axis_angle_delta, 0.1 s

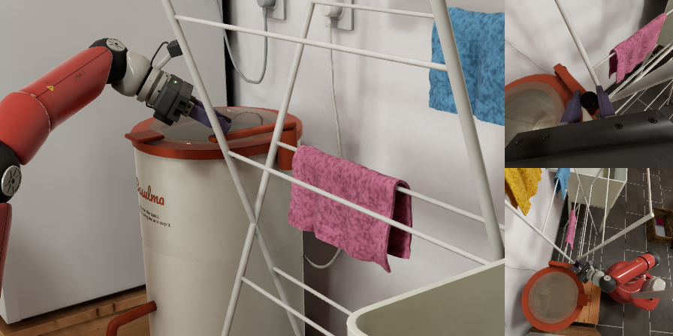R 495 323 855, 84 -9 -53, -10 -99 0, 27. Camera 402 -1091 1215, 9 95 -30, 99 -11 -4

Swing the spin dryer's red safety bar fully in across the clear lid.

position: -0.1 0.0 0.0; rotation: 0.31 -0.55 0.77 0.4; gripper: 2.5
